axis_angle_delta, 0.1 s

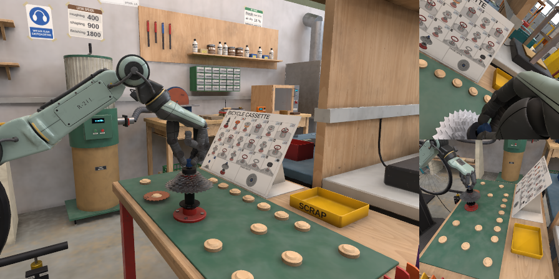R 594 58 163, 6 1 -100, 99 9 6, 7, tips 20 42 148, 31 70 150, 9 68 149, -13 52 68. Base. Camera 456 -625 340, 27 95 -18, 96 -28 0

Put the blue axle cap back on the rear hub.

position: 0.0 0.0 -0.8; gripper: 0.0; thumb: 0.4 2.7 -1.1; index: -0.3 -1.5 -0.6; middle: -0.1 -1.3 -0.7; ring: 0.0 -0.1 0.0
